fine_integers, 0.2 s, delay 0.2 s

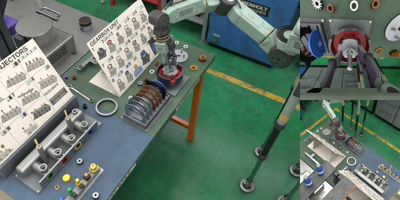R 664 295 111, -26 0 -97, 1 -100 0, 43. Base. Camera 160 1255 1143, 35 -54 -77, -85 -53 -1
66421,29456,11088,-31143,-168,4064,4261,0,0,0

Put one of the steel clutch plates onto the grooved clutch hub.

66586,29037,17116,-31191,-158,3876,1358,-4,-3,0
